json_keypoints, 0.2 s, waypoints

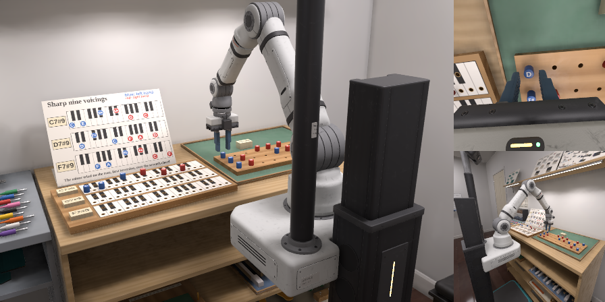R 612 -21 65, -1 1 -100, -1 -100 -1, 31. Base. Camera -757 701 586, 83 -45 -33, -48 -88 -2
{"arm": {"points": [612.7, -21.7, 185.3, 612.0, 4.6, 65.4, 611.7, -46.7, 65.2]}, "base": [0.0, 0.0, 0.000]}

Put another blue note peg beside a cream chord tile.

{"arm": {"points": [611.4, -20.2, 173.6, 610.9, 6.0, 53.7, 610.5, -45.3, 53.5]}, "base": [0.0, -0.1, -0.001]}
